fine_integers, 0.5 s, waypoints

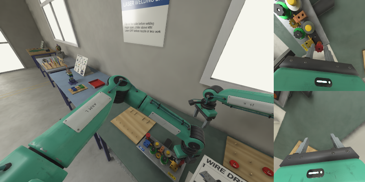R 647 -248 191, 0 0 -100, 93 37 0, 78. L 424 -142 103, -1 0 -100, 40 -91 0, 34. Base. Camera 143 21 688, 81 22 -55, 26 -96 0
64711,-24788,19066,17679,25925,-48,7822,42441,-14156,10344,30714,6496,-127,3400,0,0,0

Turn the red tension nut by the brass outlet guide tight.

64728,-24763,19066,17677,25926,-50,7822,42477,-14094,10360,23797,20526,-121,3400,1,14,0
